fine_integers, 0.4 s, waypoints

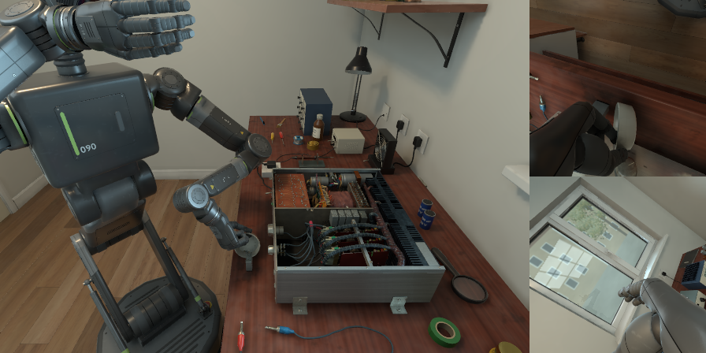R 386 74 664, 30 95 9, 95 -30 -2, 96, tips 15 -12 123, 21 106 124, 4 106 125, -13 107 122, -28 104 102. L 350 231 74, 15 90 -40, -46 43 78, 0, tips 15 -41 124, 17 -53 125, 6 -45 63, -10 -43 56, -22 -42 51. Camera 842 -183 684, -60 59 -54, 71 71 -1
38607,7439,66431,-13607,-9771,-14609,9600,1495,-1202,12307,2112,10563,12425,395,10632,12533,-1254,10667,12163,-2814,10435,10223,35028,23061,7355,-4505,23059,14347,0,1470,-4050,12415,1653,-5261,12481,645,-4507,6254,-967,-4269,5592,-2191,-4171,5058

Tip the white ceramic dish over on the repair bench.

38772,7371,66366,-13612,-9768,-14591,9600,1492,-1200,12307,2113,10562,12425,393,10631,12533,-1256,10666,12164,-2815,10434,10224,36912,21968,7549,-3519,22857,17128,0,2053,-6158,11572,2031,-3410,11721,642,-4477,6324,-1067,-4369,5492,-2159,-4174,5048
